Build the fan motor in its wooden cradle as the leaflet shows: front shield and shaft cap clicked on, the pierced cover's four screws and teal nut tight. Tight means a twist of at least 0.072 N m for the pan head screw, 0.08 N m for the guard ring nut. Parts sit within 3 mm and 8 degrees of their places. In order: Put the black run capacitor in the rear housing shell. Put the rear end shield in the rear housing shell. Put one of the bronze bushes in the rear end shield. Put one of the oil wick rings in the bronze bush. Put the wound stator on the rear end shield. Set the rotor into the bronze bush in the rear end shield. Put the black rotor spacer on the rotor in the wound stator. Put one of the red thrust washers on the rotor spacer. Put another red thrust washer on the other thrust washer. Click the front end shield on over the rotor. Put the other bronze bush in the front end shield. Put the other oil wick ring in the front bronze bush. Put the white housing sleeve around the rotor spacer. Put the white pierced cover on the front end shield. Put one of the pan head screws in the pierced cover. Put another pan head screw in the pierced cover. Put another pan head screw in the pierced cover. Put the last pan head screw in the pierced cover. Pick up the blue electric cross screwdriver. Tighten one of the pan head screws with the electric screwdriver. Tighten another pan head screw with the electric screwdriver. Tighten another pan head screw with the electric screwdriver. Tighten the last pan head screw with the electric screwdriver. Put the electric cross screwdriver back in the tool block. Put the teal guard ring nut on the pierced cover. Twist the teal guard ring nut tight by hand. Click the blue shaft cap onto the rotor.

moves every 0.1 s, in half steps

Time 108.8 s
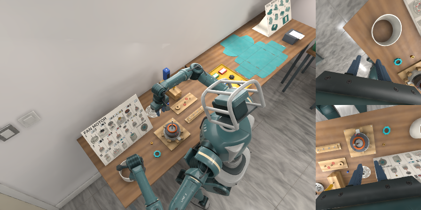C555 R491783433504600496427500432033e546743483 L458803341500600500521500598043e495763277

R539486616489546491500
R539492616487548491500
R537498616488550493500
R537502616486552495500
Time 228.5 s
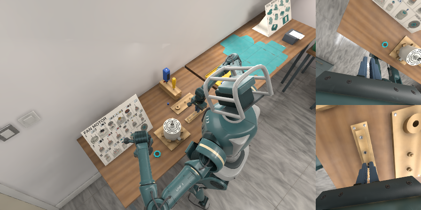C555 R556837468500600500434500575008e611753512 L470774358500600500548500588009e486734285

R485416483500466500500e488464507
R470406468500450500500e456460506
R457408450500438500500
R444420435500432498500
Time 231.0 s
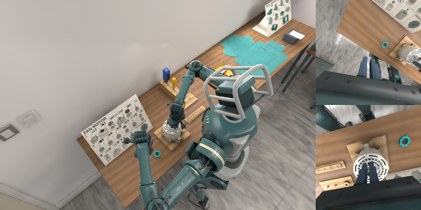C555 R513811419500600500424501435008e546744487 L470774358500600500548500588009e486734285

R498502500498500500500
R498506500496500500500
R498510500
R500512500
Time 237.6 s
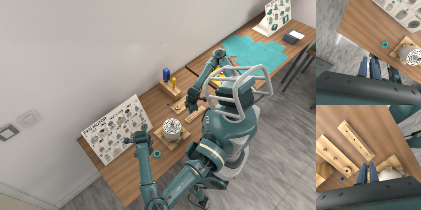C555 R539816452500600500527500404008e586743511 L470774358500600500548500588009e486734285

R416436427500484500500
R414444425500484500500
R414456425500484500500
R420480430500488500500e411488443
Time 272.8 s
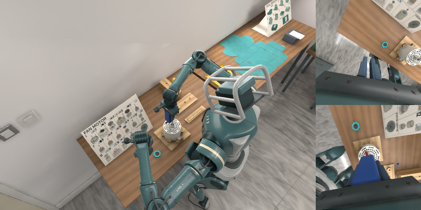C555 R503782421500600500433500574042e546721483 L470774358500600500548500588009e486734285

R500506500500490500500
R500502500500476500500
R500498500500478500500
R500494500
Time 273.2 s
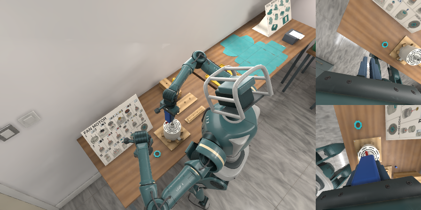C555 R503782421500600500425500566042e546722484 L470774358500600500548500588009e486734285

R500490500
R500490500
R500492500
R500496500
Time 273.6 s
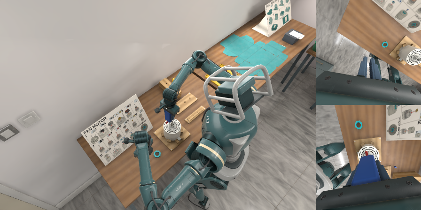C555 R503780421500600500425500566042e546721483 L470774358500600500548500588009e486734285

hold
hold
R506488494500516500500
R515480489500530500500
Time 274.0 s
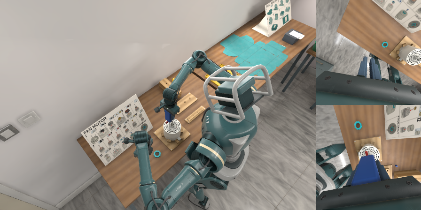C555 R504779421500600500430500571042e546721483 L470774358500600500548500588009e486734285

R529484486502522502500
R540494492
R542498502500502500500
R535498510
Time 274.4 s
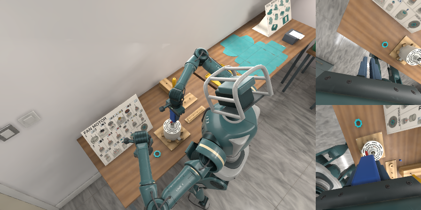C555 R512778420499600501435499576042e549718485 L470774358500600500548500588009e486734285

R518500507
R506498502
hold
R500498500
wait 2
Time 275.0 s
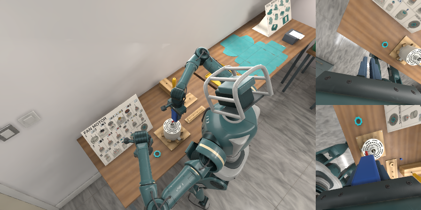C555 R513778420500600501435499576042e550718486 L470774358500600500548500588009e486734285

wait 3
R500504500
R500508500
R500510500
R498508500
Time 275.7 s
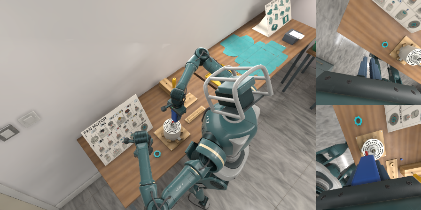C555 R513779421500600501435499576042e550719486 L470774358500600500548500588009e486734285

R500508500
R500506500
R500504500
hold
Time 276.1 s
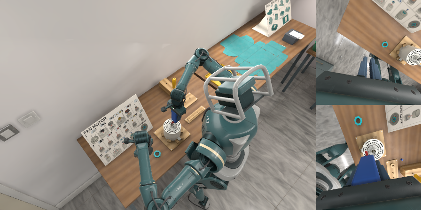C555 R513780420500600501435499576042e550720486 L470774358500600500548500588009e486734285

hold
R500504500
R500506500
R500508500
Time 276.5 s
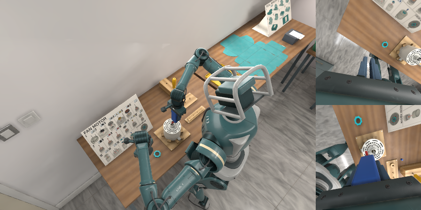C555 R513780420500600501435499576042e550720486 L470774358500600500548500588009e486734285

hold
hold
hold
hold
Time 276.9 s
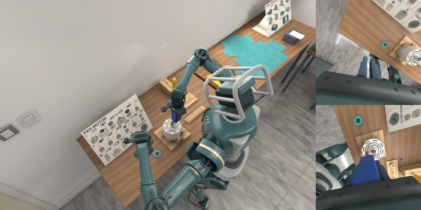C555 R513781420500600501435499576042e550720486 L470774358500600500548500588009e486734285

R500508500
hold
hold
R500508500
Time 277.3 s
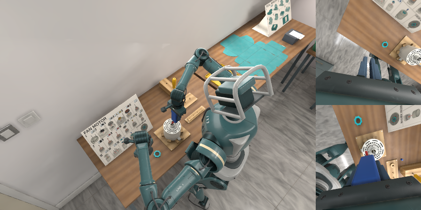C555 R513781420500600501435499576042e550720486 L470774358500600500548500588009e486734285

hold
hold
R500510500
hold
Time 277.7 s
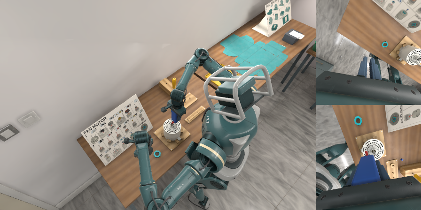C555 R513781420500600501435499576042e549720486 L470774358500600500548500588009e486734285

R500508500
hold
hold
hold
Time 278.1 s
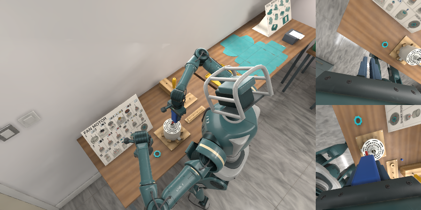C555 R513781420500600501435499576042e549720486 L470774358500600500548500588009e486734285

R500508500
hold
hold
hold
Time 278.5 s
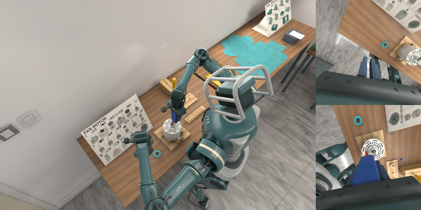C555 R513781420500600501435499576042e549720486 L470774358500600500548500588009e486734285

R500508500
hold
hold
R500510500
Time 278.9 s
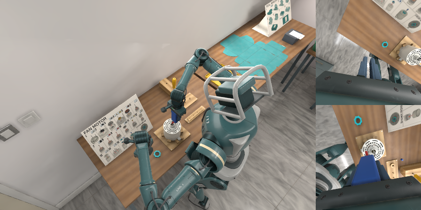C555 R513781420500600501435499576042e549720486 L470774358500600500548500588009e486734285

hold
R500508500
hold
hold
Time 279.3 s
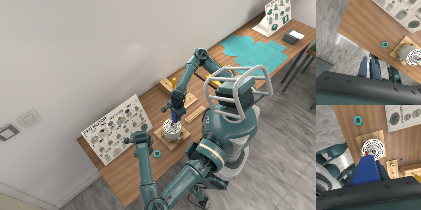C555 R513781420500600501435499576042e549720486 L470774358500600500548500588009e486734285

hold
R500508502
hold
hold
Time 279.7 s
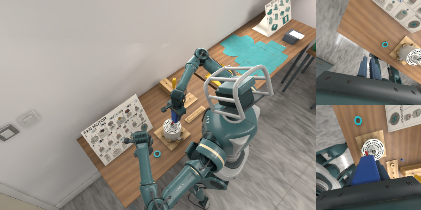C555 R513781420500600501435499576042e550720487 L470774358500600500548500588009e486734285

R500508500
hold
hold
hold
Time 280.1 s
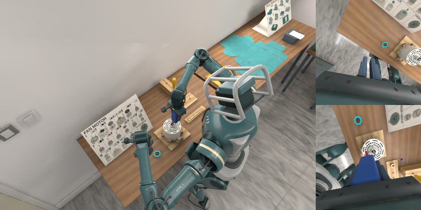C555 R513781420500600501435499576042e549720486 L470774358500600500548500588009e486734285

R500510500
hold
R500508500
hold
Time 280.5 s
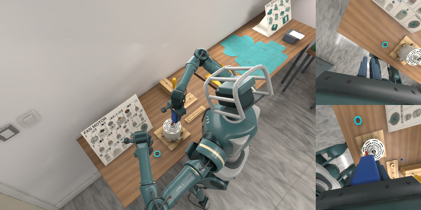C555 R513782420500600501435499576042e549720486 L470774358500600500548500588009e486734285

hold
hold
hold
R500508500
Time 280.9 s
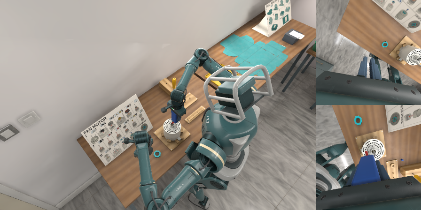C555 R513782420499600501435499576042e549720486 L470774358500600500548500588009e486734285

hold
hold
hold
hold
